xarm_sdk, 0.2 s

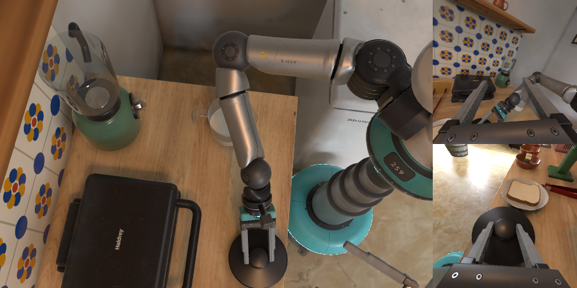R 406 -34 39, 41 65 -64, 85 -53 1, 50. L 359 52 384, 31 -95 -7, -87 -31 39, 80. Camera 517 -57 1072, -19 -25 -95, -79 61 0
right.set_servo_cartesian([405.9, -33.7, 39.3, 179.2, -50.1, 58.4])
right.set_gripper_position(531)
left.set_servo_cartesian([358.6, 52.0, 384.2, 100.2, -66.9, 8.7])
left.set_gripper_position(850)

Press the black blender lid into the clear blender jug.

right.set_servo_cartesian([405.3, -34.4, 41.8, 178.5, -49.6, 59.0])
right.set_gripper_position(425)
left.set_servo_cartesian([358.8, 52.1, 384.2, 100.2, -66.9, 8.7])
